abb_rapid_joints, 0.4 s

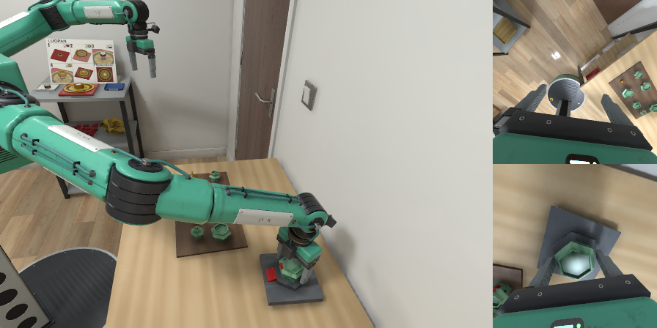R joints 77 84 -100 52 103 -72 -19, 405 -866 56, -1 0 -100, -27 -96 0, 82. L joints 110 13 -90 84 -72 96 -108, 578 -28 367, 0 0 -100, 0 -100 0, 110. Torso joints 658. Base. Camera -62 -1004 706, 68 47 -57, 61 -79 7
T_ROB_R: MoveAbsJ [77.2,84.5,-100.2,51.7,103.4,-71.6,-19.2], vmax, fine, tool0;
T_ROB_R: g_MoveTo 81.5;
T_ROB_L: MoveAbsJ [109.5,12.7,-89.9,83.6,-71.5,96.3,-108.0], vmax, fine, tool0;
T_ROB_L: g_MoveTo 110.0;
Set_torso [658.2];
Set_base [0.0,0.0,0.0];

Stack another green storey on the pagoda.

T_ROB_R: MoveAbsJ [80.9,87.7,-97.0,58.3,98.0,-76.3,-14.6], vmax, fine, tool0;
T_ROB_L: MoveAbsJ [109.6,12.7,-89.9,83.7,-71.5,96.3,-107.9], vmax, fine, tool0;
